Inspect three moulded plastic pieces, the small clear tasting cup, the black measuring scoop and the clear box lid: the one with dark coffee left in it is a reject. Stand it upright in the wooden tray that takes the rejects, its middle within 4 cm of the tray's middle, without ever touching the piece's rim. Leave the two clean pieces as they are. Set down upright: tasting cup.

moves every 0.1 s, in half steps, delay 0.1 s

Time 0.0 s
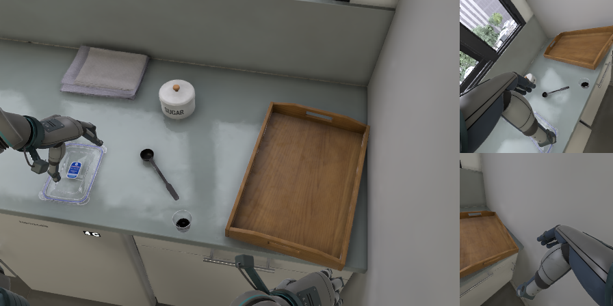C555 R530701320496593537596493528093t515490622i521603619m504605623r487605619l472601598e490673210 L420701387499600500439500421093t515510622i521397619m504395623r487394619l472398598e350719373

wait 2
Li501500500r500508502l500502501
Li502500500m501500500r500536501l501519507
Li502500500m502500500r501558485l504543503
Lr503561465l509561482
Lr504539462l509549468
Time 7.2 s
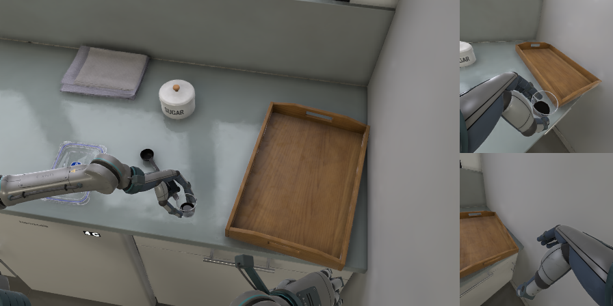C555 R529701320496593537596493528093t515490622i521603619m504605623r487605619l472601598e490673210 L473755389558567454448486416035t515484622i524433623m507435623r492469575l482469567e348729372

L554486520500490500500
L571486528500484500500
L586488533500478500500
L595492537500476500500
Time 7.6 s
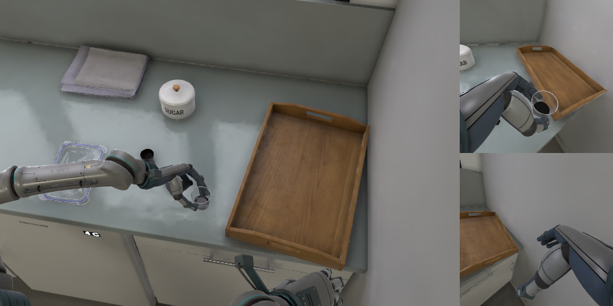C555 R529701320496593537596493528093t515490622i521603619m504605623r487605619l472601598e490673210 L486752394561567459456486411035t515484622i524433623m507435623r492469575l482469567e361723380

L600496538500476500500
L598502538500474500500
L598506538501474498500
L600508538501474498500
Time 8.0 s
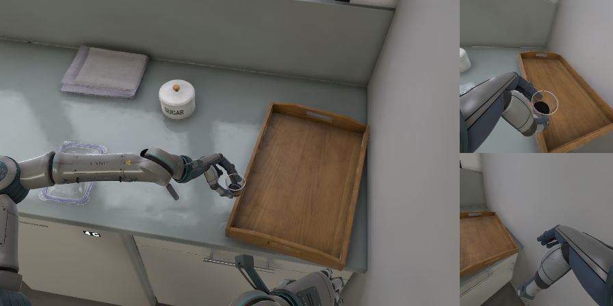C555 R530701320496593537596493528093t515490622i521603619m504605623r487605619l472601598e490673210 L507752403568568470473485405035t515484622i524433623m507435623r492469575l482469567e384716384

L598514538500474500500e616486495
L598516538500474500500e618496486
L595524537500474500500e618502476
L591528536500474500500e615508464
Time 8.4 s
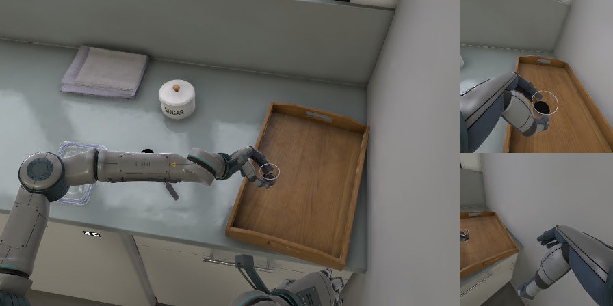C555 R530701320496593537596493528093t515490622i521603619m504605623r487605619l472601598e490673210 L529754412572568483490485402035t515484622i524433623m507435623r492469575l482469567e409714382

L582536532500478500500e609516457
L572540528500480500500e601528451
L553546522502484500500
L536550514502488500500
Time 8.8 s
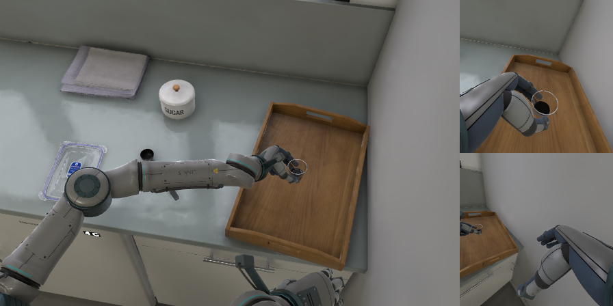C555 R530701320496593537596493528093t515490622i521603619m504605623r487605619l472601598e490673210 L546762419573568494505485401035t515484622i524433623m507435623r492469575l482469567e430719372

L521548509
L510542506
L501530504
L499518502
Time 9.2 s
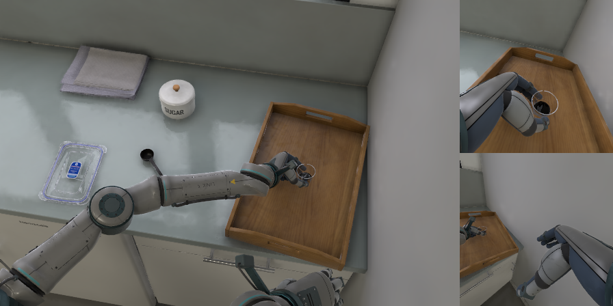C555 R530701320496593537596493528093t515490622i521603619m504605623r487605619l472601598e490673210 L550771421574568497509486401035t515484622i524433623m507435623r492469575l482469567e436724368

L500510500
hold
hold
hold
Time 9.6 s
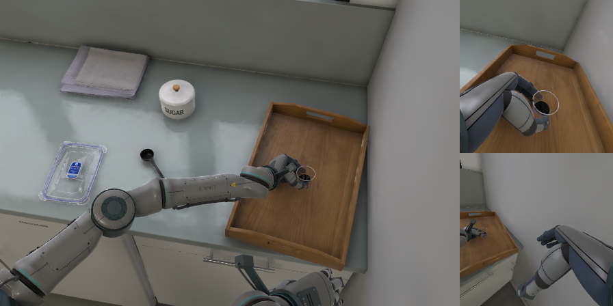C555 R529701320496593537596493528093t515490622i521603619m504605623r487605619l472601598e490673210 L550772421574567497509486401035t516484622i524433623m507435623r492469575l482469567e437725367

hold
hold
hold
Lt499497500
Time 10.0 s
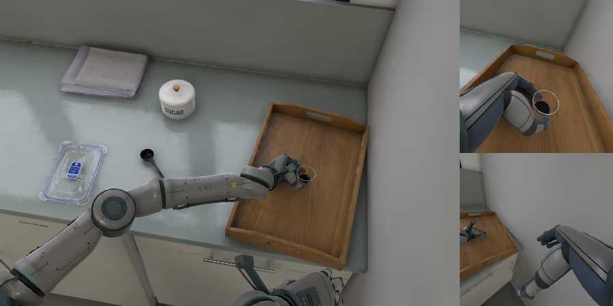C555 R529701320496593537596493528093t515490622i521603619m504605623r487605619l472601598e490673210 L550773421574567497509486401035t516484622i524433623m507435623r492469575l482469567e436725367

Lt500499500i500501500m500501500
Lt500501500i500499500m500499500r500499500
Lt500503500i500497500m500497500r500500501
Lt500505500i500495500m500495500r500501500
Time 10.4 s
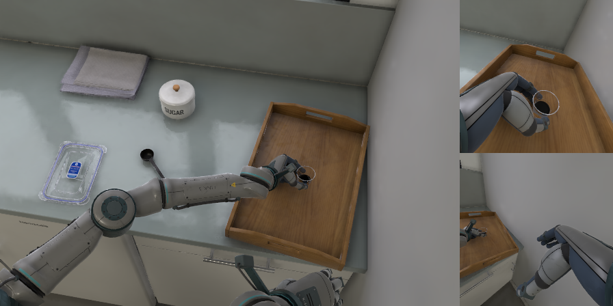C555 R529701320496593537596493528093t515490622i521603619m504605623r487605619l472601598e490673210 L550773421574567497509486401036t516485622i524433623m507435623r492469575l482468567e436725367

L500500500t500512500i500483500m500480500r500500501l500500501
Li500481500m500478500r500500501l500499502
Lt500504500r500499502
Lm499490499l500499502
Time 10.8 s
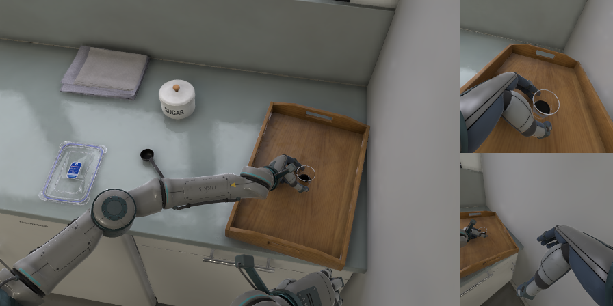C555 R530701320496593537596493528093t515490622i521603619m504605623r487605619l472601598e490673210 L550773421574567497509486401066t516496622i524415623m507416623r492469577l482468568e436725367

Lm499494499
hold
L494494501l500500501
L484486502t499500500
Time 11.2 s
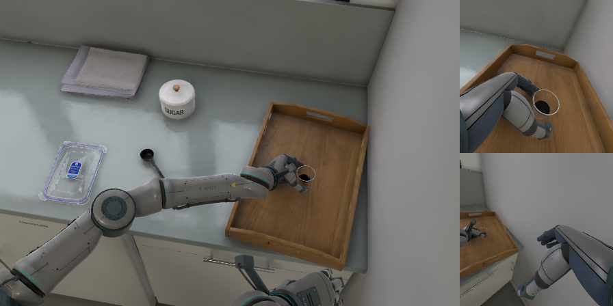C555 R530701320496593537596493528093t515490622i521603619m504605623r487605619l472601598e490673210 L550773421574567497509486401069t516494622i524412623m507409622r492469578l482468570e436724368

L472470503m500500501
L462456503m500502501
L451440503e439470537
L445428501m500502500
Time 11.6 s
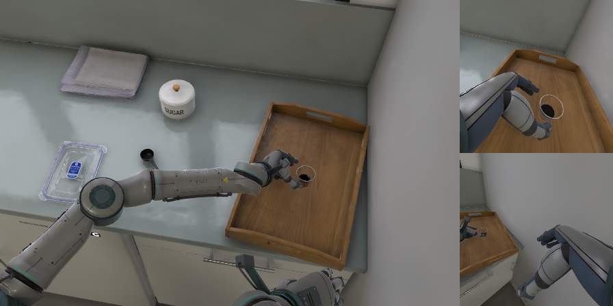C555 R530701320496593537596493528093t515490622i521603619m504605623r487605619l472601598e490673210 L543766422574567498509486401069t515494622i524412623m506409623r492469578l482468570e425718375

L445420503
L451420501
L461430501
L473448500
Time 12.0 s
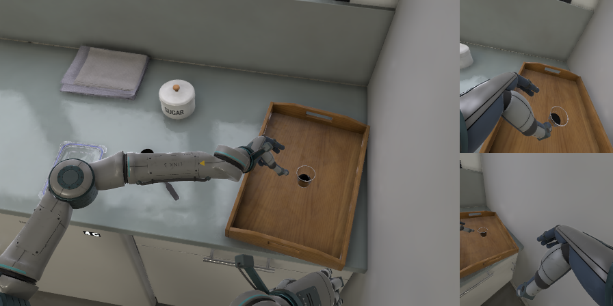C555 R529701320496593537596493528093t515490622i521603619m504605623r487605619l472601598e490673210 L531749422574567498510486401068t515494622i524412623m506411623r492469578l482468570e413710380

L488470501
L496490501
hold
hold
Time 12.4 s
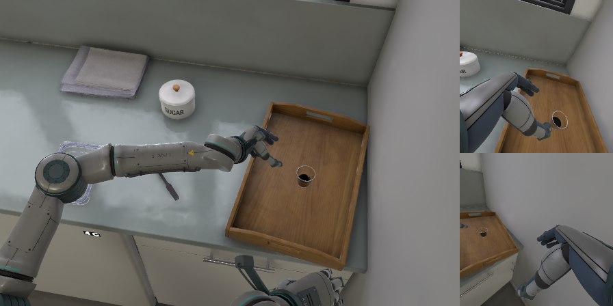C555 R530701320496593537596493528093t515490622i521603619m504605623r487605619l472601598e490673210 L529743422574568497509486401068t515494622i524412623m506411623r492469578l482468570e411709380

hold
hold
hold
hold
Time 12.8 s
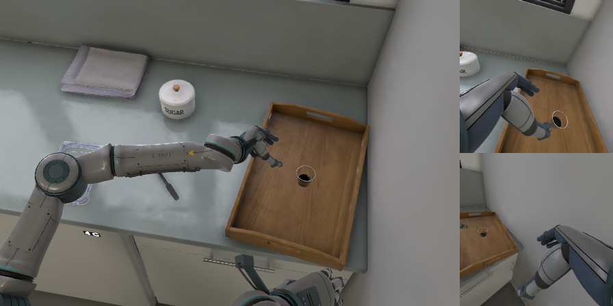C555 R529701320496593537596493528093t515490622i521603619m504605623r487605619l472601598e490673210 L529743422574568497509486401068t515494622i524412623m506411623r492469578l482468570e411709380

hold
hold
hold
hold
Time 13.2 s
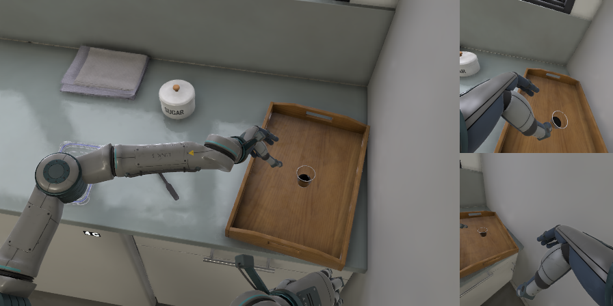C555 R530701320496593537596493528093t515490622i521603619m504605623r487605619l472601598e490673210 L529744422574568497509486401068t515494622i524412623m506411623r492469578l482468570e411709380

hold
hold
hold
hold
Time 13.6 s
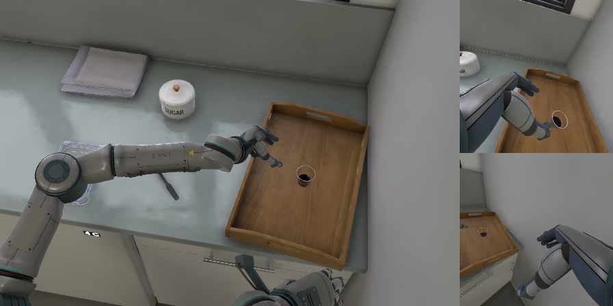C555 R530701320496593537596493528093t515490622i521603619m504605623r487605619l472601598e490673210 L529744422574568497509486401068t515494622i524412623m506411623r492469578l482468570e411709380

hold
hold
hold
hold
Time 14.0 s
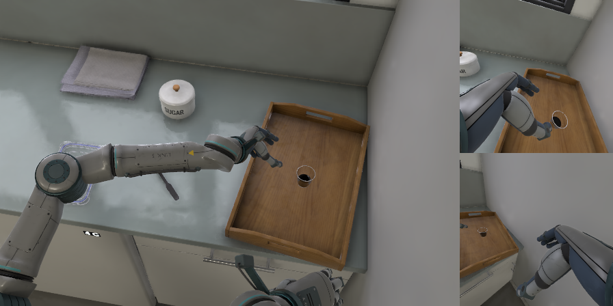C555 R530701320496593537596493528093t515490622i521603619m504605623r487605619l472601598e490673210 L529744422574568497509486401068t515494622i524412623m506411623r492469578l482468570e411709380

done
